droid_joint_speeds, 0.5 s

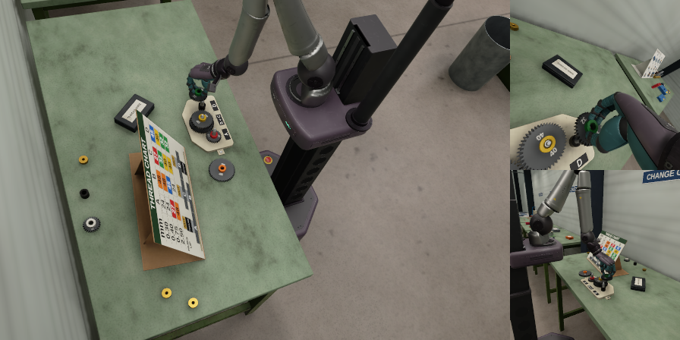R joints 30 36 -2 138 18 -31 -1, 352 -204 120, 0 0 -100, 65 -76 0, 18, tips 15 28 124, 24 61 125, 5 61 125, -10 43 56, -22 42 51. Torso joints 825. Base. Camera 723 669 1335, -32 -37 -87, -91 37 18

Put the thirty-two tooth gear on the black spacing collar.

[0.02, 0.05, 0.01, 0.03, -0.04, -0.07, 0.03, 0.96, 0.000, 0.000, 0.000, 0.000, 0.000, 0.000, 0.000, 0.000, 0.000, 0.000, 0.000, 0.000, 0.000, 0.000, 0.000, -0.001, 0.000, 0.000, 0.000]
